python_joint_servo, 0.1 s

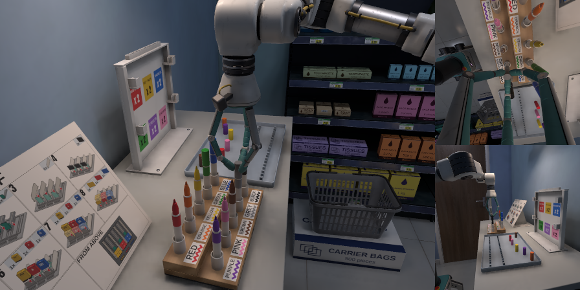R joints 111 24 -93 108 103 -89 127, 553 15 137, 0 1 -100, 73 -68 0, 10, tips 0 -12 198, 9 6 198, -10 6 198. Torso joints 256. Base. Camera 450 578 487, 22 -86 -46, -97 -24 -3
arm.servo_j([1.934, 0.412, -1.619, 1.881, 1.790, -1.548, 2.215])
arm.gripper.move(0.010)
arm.move_thumb(0.000, -0.012, 0.198)
arm.move_index(0.009, 0.006, 0.198)
arm.move_middle(-0.010, 0.006, 0.198)
torso.move(0.256)
base.move(0.000, 0.000, 0.000)

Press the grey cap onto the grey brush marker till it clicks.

arm.servo_j([1.929, 0.409, -1.622, 1.878, 1.787, -1.545, 2.214])
arm.gripper.move(0.008)
arm.move_thumb(0.000, 0.003, 0.193)
arm.move_index(-0.008, -0.006, 0.190)
arm.move_middle(0.008, -0.007, 0.190)
